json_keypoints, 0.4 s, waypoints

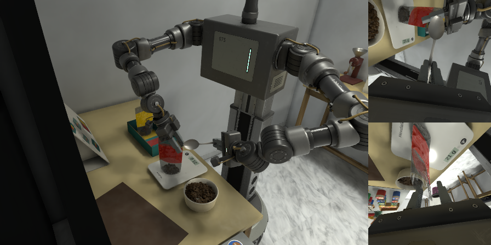R 459 20 159, -26 48 -84, -88 -47 0, 36. L 421 166 238, -33 -85 -40, -21 -34 92, 9. Base. Camera 1058 604 808, -61 -58 -54, -70 72 3
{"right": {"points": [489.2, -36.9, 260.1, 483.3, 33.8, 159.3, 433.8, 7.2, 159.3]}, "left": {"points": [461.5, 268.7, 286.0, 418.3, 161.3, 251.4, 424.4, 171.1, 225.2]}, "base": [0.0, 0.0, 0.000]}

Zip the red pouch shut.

{"right": {"points": [518.5, -92.3, 259.3, 512.6, -21.6, 158.5, 463.1, -48.2, 158.5]}, "left": {"points": [461.6, 268.4, 286.2, 419.3, 162.5, 247.6, 423.6, 169.3, 229.3]}, "base": [0.1, 0.0, 0.000]}
